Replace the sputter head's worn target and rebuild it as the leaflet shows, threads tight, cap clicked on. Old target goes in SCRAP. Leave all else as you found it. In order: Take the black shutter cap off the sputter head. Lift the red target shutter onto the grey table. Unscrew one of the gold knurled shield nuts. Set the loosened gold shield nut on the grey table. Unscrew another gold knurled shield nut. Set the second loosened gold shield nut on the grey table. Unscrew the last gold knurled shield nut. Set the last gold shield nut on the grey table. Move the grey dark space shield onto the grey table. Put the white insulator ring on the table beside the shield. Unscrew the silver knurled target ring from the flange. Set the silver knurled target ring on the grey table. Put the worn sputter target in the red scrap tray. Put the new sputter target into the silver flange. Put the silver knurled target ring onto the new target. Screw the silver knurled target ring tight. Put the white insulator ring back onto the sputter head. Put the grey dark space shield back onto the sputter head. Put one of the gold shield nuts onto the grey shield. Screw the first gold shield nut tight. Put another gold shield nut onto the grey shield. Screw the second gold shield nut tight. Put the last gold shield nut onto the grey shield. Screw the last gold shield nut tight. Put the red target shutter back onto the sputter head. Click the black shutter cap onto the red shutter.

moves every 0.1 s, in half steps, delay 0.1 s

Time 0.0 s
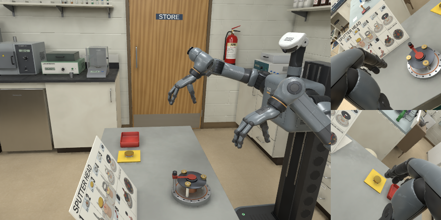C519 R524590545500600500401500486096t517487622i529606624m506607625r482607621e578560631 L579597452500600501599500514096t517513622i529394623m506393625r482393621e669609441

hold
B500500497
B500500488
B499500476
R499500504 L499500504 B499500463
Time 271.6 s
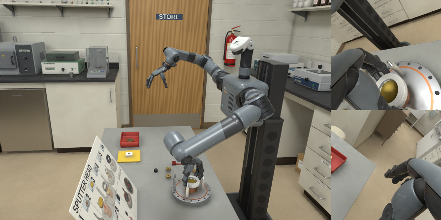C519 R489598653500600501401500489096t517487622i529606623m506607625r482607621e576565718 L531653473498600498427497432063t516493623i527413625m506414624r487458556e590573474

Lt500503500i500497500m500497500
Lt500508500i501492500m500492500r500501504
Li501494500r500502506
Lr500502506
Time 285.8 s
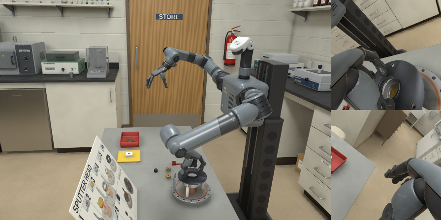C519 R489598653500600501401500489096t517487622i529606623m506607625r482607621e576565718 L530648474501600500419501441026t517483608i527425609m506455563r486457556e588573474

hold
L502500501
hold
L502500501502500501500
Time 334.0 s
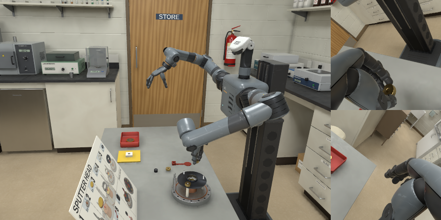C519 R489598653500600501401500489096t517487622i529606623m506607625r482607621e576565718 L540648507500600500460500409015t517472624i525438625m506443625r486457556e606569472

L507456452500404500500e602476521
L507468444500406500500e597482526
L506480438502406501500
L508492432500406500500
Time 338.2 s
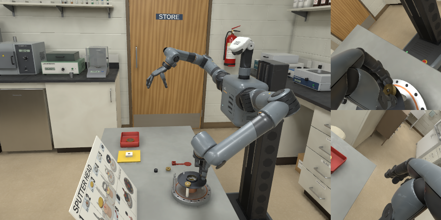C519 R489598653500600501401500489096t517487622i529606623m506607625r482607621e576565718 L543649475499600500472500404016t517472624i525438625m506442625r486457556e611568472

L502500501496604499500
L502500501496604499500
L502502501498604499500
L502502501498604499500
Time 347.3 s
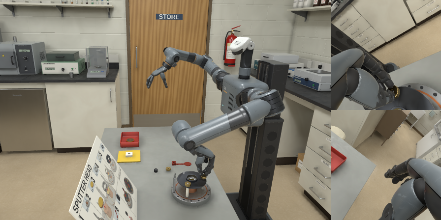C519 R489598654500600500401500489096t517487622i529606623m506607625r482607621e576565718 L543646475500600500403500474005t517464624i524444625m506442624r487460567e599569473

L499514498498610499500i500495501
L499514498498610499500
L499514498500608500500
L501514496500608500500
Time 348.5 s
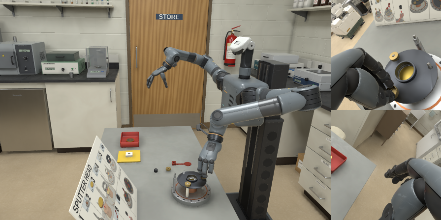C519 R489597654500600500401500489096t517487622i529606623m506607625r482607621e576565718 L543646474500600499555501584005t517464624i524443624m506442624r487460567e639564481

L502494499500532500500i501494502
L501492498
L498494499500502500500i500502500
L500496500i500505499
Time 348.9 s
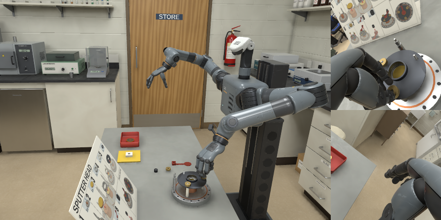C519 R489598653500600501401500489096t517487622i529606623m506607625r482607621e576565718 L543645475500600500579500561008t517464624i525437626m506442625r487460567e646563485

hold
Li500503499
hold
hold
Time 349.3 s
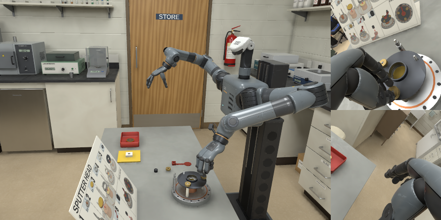C519 R489598653500600501401500489096t517487622i529606623m506607625r482607621e576565718 L543645475500600500580500561006t517464624i524442625m506442625r487460567e646563485

hold
L501500498
hold
L500502500
hold
L499500502500492500500
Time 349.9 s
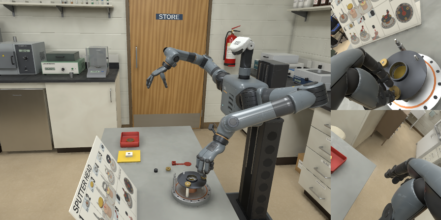C519 R489598653500600501401500489096t517487622i529606623m506607625r482607621e576565718 L543645474500600500580500561006t517464624i524442625m506442625r487460567e646563485

L499500502500472500500
L499502502500446500500
L499502502501418498500
L498500501502398499500
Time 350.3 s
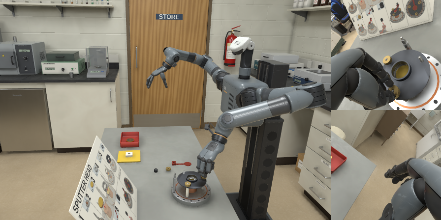C519 R489597653500600501401500489096t517487622i529606623m506607625r482607621e576565718 L543645474500600500565500576006t517464624i524442625m506442625r487460567e643562483

L496500499500386500500
L498500499501382498500
L498500501501382498500
L499498502501382496500
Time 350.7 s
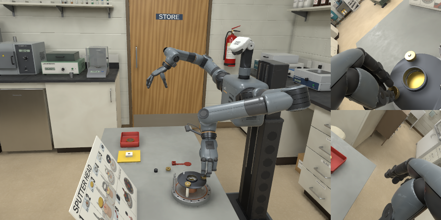C519 R489598653500600501401500489096t517487622i529606623m506607625r482607621e576565718 L543645474499600501489499599006t517464624i524442625m506442625r487460567e621564475

L499498502501382496500
L499500502502382499500e430512500
L499500502502382499500
L498498499502382499500
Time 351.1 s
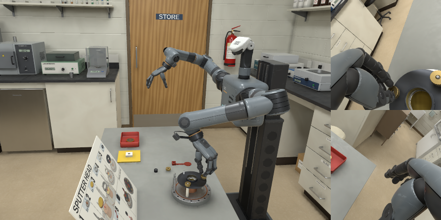C519 R489598653500600501401500489096t517487622i529606623m506607625r482607621e576565718 L543645474499600500416500555006t517464624i524442625m506442625r487460567e603567473

L502500499502382499500
L501500496502382501500
L501500496502382501500
L503500497504382501500
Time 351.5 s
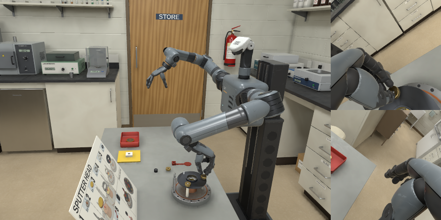C519 R489598653500600501401500489096t517487622i529606623m506607625r482607621e576565718 L543645474500600499404500470006t517464624i524442625m506442625r487460567e599569473

L503498497504382501500
L503498497502382501500
L502500499501382502500
L501500498501382502500
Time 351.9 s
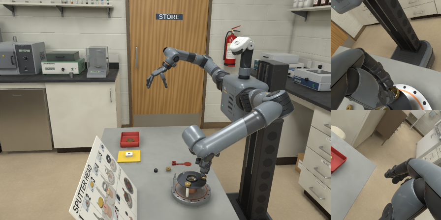C519 R489598653500600501401500489096t517487622i529606623m506607625r482607621e576565718 L543645474501600499462500408006t517464624i524442625m506442625r487460567e609568472

L502500499501382502500e589474522
L502500499501382502500
L502500501501382504500e595476538
L502502501501382502500
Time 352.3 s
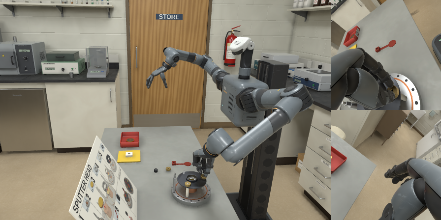C519 R489598653500600501401500489096t517487622i529606623m506607625r482607621e576565718 L543645474501600499547499412006t517464624i524442625m506442625r487460567e628563477

L502500501501380502500
L500500500499392504500
L500504500499436504500e520474526
L500510500
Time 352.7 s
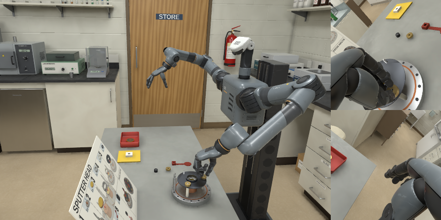C519 R489597653500600501401500489096t517487622i529606623m506607625r482607621e576565718 L544646475501600500597499478006t517464624i524442625m506442625r487460567e641555486

L499512498499504502500
L501512498498518499500
L502512499498540499500m500499500
L502514499498562499500i500499500
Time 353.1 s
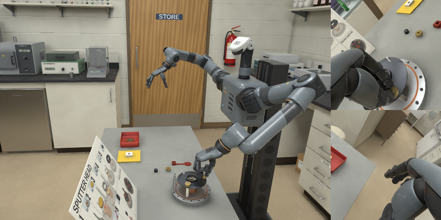C519 R489597654500600501401500489096t517487622i529606623m506607625r482607621e576565718 L543647475499600500598501481005t517464624i524443624m506443625r487460567e642556486

L501514496499586498500m500499500
L501512496499602498500
L501512496499606498500i500498501
L501510496498608499500
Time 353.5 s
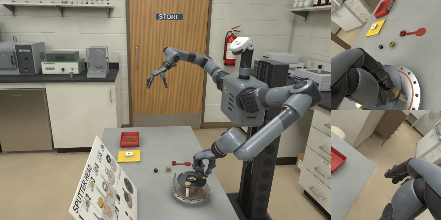C519 R489598654500600500401500489096t517487622i529606623m506607625r482607621e576565718 L543647475499600500571501430005t517464624i524443624m506443624r487460567e634562479

L502510499496608499500
L502510499496608499500
L501510498496608499500i500498501
L501510498496608499500i500497501
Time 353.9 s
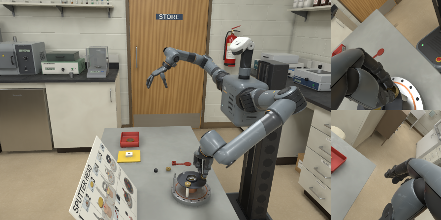C519 R489598654500600501401500489096t517487622i529606623m506607625r482607621e576565718 L543647475499600500499500400005t517464624i524443624m506442625r487460567e617567473

L501510498496608499500e433514496
L500512500498608499500e440508500
L500512500498608499500i500496501e451502504
L501512498496608499500
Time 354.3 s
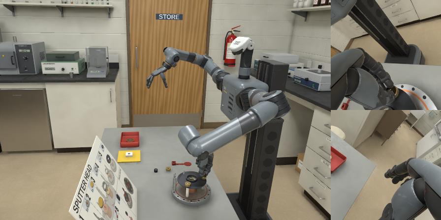C519 R489598654500600501401500489096t517487622i529606623m506607625r482607621e576565718 L543646474499600500428500431005t517464624i524444624m506442624r487460567e603569472

L501512498496608499500i500495502
L501512498498608499500
L501514498500608500500
L499514498500608500500i500494502
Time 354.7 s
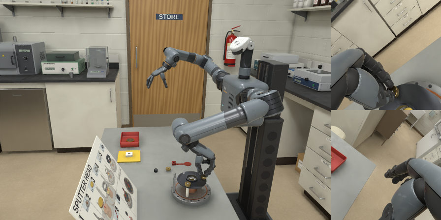C519 R489598654500600500401500489096t517487622i529606623m506607625r482607621e576565718 L543646474500600499400500503005t517464624i524444624m506443624r487460567e599569473

L499514498500608500500
L501514498500610500500
L501516498500608500500
L501516498498608499500i501494502
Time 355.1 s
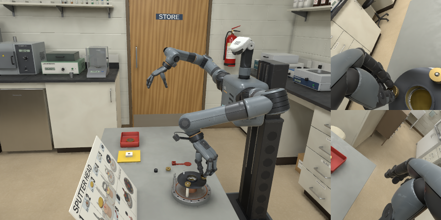C519 R489598654500600500401500489096t517487622i529606623m506607625r482607621e576565718 L543646474499600500432500574005t517464624i524443624m506442624r487460567e606566473

L501516498500608500500i501493502
L501516498501608498500e599494518
L501516498501610498500i501492502e607500527
L501516498501610498500
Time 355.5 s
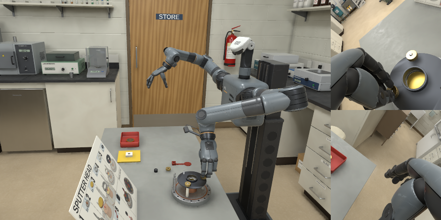C519 R489598654500600500401500489096t517487622i529606623m506607625r482607621e576565718 L543646474499600499505501600005t517464624i524444624m506443624r487460567e624564475

L502516499501606498500i501491502
L502512499498596499500m500499501
L502502499498560499500i501491502e536480528
L501492498500524500500
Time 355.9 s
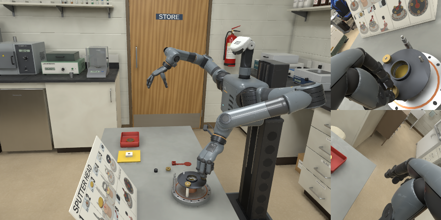C519 R489597654500600500401500489096t517487622i529606623m506607625r482607621e576565718 L543646475500600500573500569005t517464624i524443624m506442624r487460567e643563483

L499492498i500497501
Li500505499
Li499506499
Li500505499
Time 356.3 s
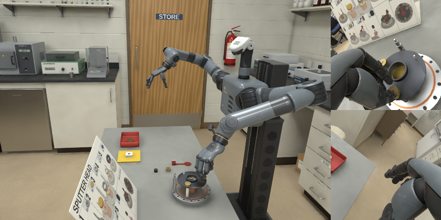C519 R489598653500600501401500489096t517487622i529606623m506607625r482607621e576565718 L543645474500600500580500560009t517464624i525437626m506442625r487460567e645561485

L500500500500496500500
L500502500501476498500
L499500502501452498500
L499500502500424500500
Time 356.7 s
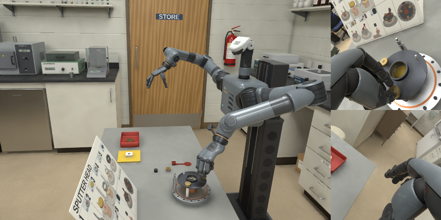C519 R489597653500600501401500489096t517487622i529606623m506607625r482607621e576565718 L543645474500600500575500566006t517464624i525442625m506442625r487460567e644561485

L498502501502400501500
L496500501500386500500
L498500501501382498500
L498500499501382498500
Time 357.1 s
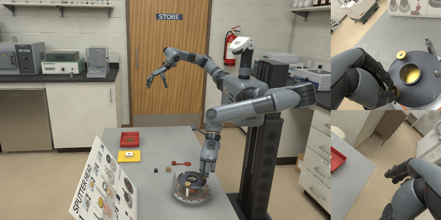C519 R489597653500600501401500489096t517487622i529606623m506607625r482607621e576565718 L543645474499600501516499599006t517464624i525442625m506442625r487460567e628562477

L500498500501382498500
L499498502501382496500
L499500502503382497500e428516497
L499500502502382499500
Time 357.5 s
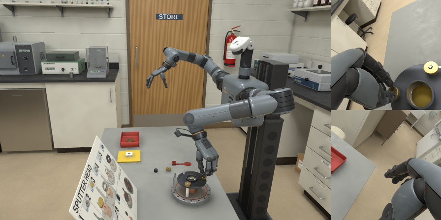C519 R489598653500600501401500489096t517487622i529606623m506607625r482607621e576565718 L543645474499600500434499575006t517464624i525442625m506442625r487460567e607567473

L500498500502382499500
L502500499502382499500
L501500498502382499500
L501500498502382501500
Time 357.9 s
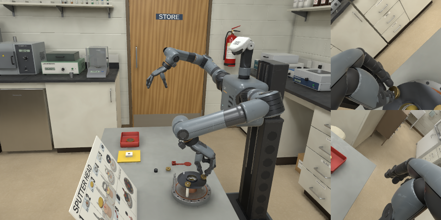C519 R489598653500600501401500489096t517487622i529606623m506607625r482607621e576565718 L543645474500600500400500497006t517464624i525442625m506442625r487460567e599569473

L501500496502382501500
L503498497502382501500
L503498497502382501500
L502498499501382502500
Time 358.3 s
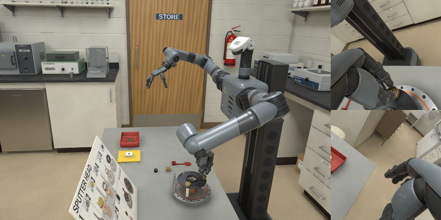C519 R489598653500600501401500489096t517487622i529606623m506607625r482607621e576565718 L543645474501600499439500421006t517464624i525442625m506442625r487460567e605570472

L501500498501382502500
L502500499501382502500e587470521
L502500499501382502500
L502500501501380504500e593472538
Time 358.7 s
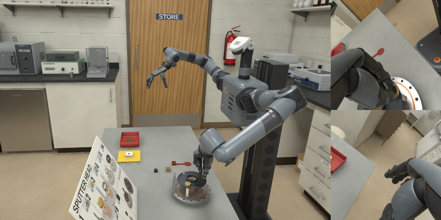C519 R489598653500600501401500489096t517487622i529606623m506607625r482607621e576565718 L544645474501600499522499402006t517464624i525442625m506442625r487460567e621564475

L502502501501380502500
L502500501501382504500
L502500501499388504500
L499504502499426504500e523468529
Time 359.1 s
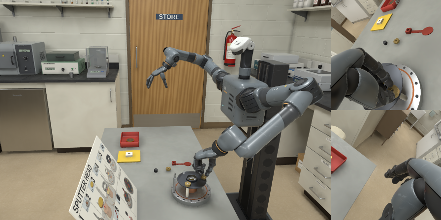C519 R489597653500600501401500489096t517487622i529606623m506607625r482607621e576565718 L544646475501600500594499465006t517464624i525442625m506442625r487460567e640554486

L499510502
L499512498499500502500
L501512498500514500500
L503512497501534498500
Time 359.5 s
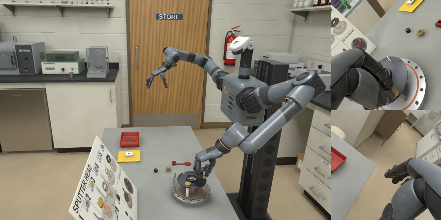C519 R489598654500600501401500489096t517487622i529606623m506607625r482607621e576565718 L543647475499600500599501485006t517464624i524443625m506443625r487460567e641554486

L502512499501558498500
L502514499499582498500
L502512499499600498500
L503512497499606498500
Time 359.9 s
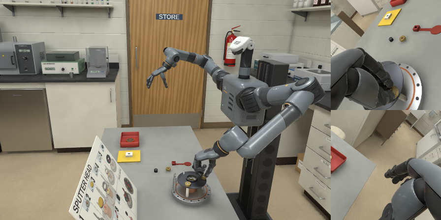C519 R489598654500600500401500489096t517487622i529606623m506607625r482607621e576565718 L543647475499600500585501448006t517464624i524442625m506443625r487460567e638559482

L501510496498608499500
L501510498496608499500
L501510498496608499500
L502510499497608497500
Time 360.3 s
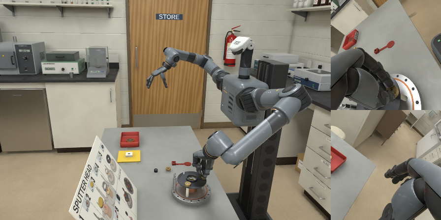C519 R489598654500600500401500489096t517487622i529606623m506607625r482607621e576565718 L543647475499600500523501403006t517464624i524442625m506442625r487460567e622565475

L501510498497608497500
L501510498498608499500
L501510498498608499500e440510500
L501512498496608499500
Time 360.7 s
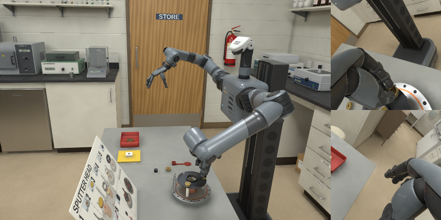C519 R489598654500600501401500489096t517487622i529606623m506607625r482607621e576565718 L543647475499600501447500416005t517464624i524443624m506443625r487460567e606570472

L499512498496608499500m500499500
L500512500498608499500i500498501
L500512500498608499500
L499512498498608499500i500497501
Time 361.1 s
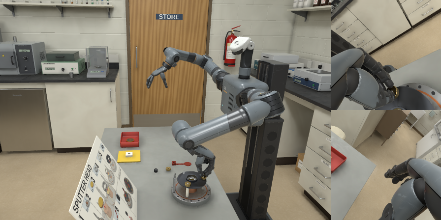C519 R489598654500600500401500489096t517487622i529606623m506607625r482607621e576565718 L543646474500600500402500479005t517464624i524444624m506443624r487460567e599570473

L499512498498608499500
L499512498500608500500i500496501
L499514498500608500500
L499514496500608500500
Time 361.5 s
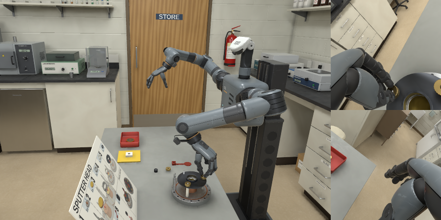C519 R489598654500600500401500489096t517487622i529606623m506607625r482607621e576565718 L543646474500600500417500555005t517464624i524443624m506442624r487460567e602568473

L499514498500610500500
L499512498500610500500
L501512498500608500500e597490518
L501512498498608499500m500501500
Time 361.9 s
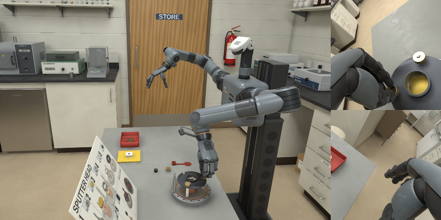C519 R489598654500600500401500489096t517487622i529606623m506607625r482607621e576565718 L543647474500600500482500598006t518464624i525441625m506441625r487460567e617564474

L500512500498608499500m500502500
L501512498498608499500t497501500i500501500
L500510500500604500500t495502500
L498500499498570499500
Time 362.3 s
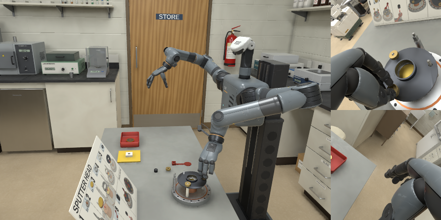C519 R490597653500600500401500489096t517487622i529606623m506607625r482607621e576565718 L544647474500600500557500582004t520462623i525439625m506444625r487460567e639562481

L498490501498530499500t496503501i500503500m500499500
L499488502500508500500t500501501
Lt501500500
Lt502499500
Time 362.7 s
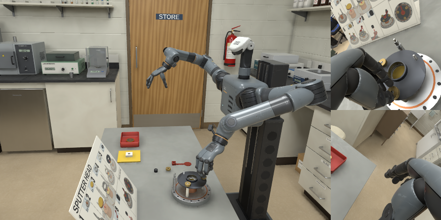C519 R489598653500600501401500489096t517487622i529606623m506607625r482607621e576565718 L543646475500600500580500560006t515465624i524442625m506443625r487460567e645560485

hold
Lt501500500i500499500m500499500
R499502498 L498484501500496500500t501506500i501493500m500494500
L496464507500488500500t500512500i501488500m500488500
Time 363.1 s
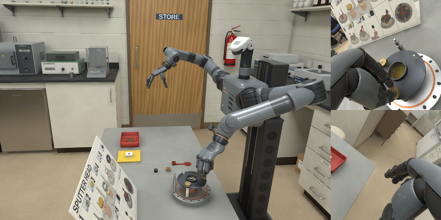C519 R489598653500600501401500489096t517487622i529606623m506607625r482607621e576565718 L543645475500600500579500561006t517464624i524442625m506442625r487460567e645560486

R501500502 L481464526502464501500t500515500i501485500m500485500
L465476545502438499500
L453486552501420498500
L449494552501408498500
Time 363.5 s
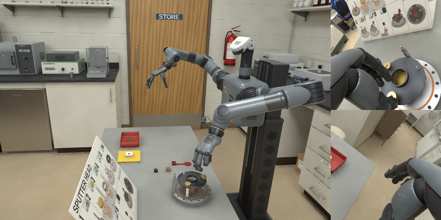C519 R489597653500600501401500489096t517487622i529606623m506607625r482607621e576565718 L540639479500600501561499579034t517478624i526428625m506428625r487460567e638560482

L451500553500404500500
L455502552499404498500
L457502551501404498500e342532503
L457502551501404498500
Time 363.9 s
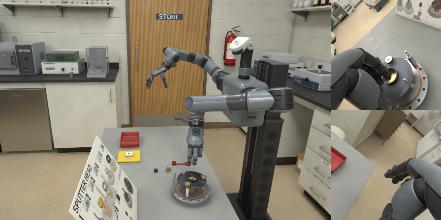C519 R489598653500600501401500489096t517487622i529606623m506607625r482607621e576565718 L529638490499600501496499600038t517480624i526426625m506426625r487460567e604566473

L458506549501404498500
L460512549501406496500e395516536
L460518547503406497500e409496544
L459520545502406501500e426490544
